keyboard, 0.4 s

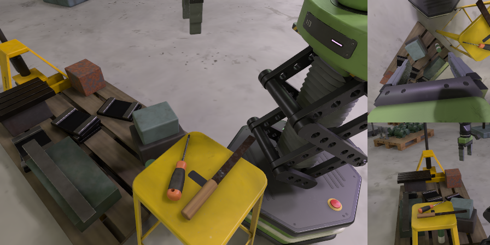R 15 232 608, 0 100 0, 17 0 -99, 94. Camera 1056, -1 71 71, 100 2 0

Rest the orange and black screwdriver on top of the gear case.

> f24 w1
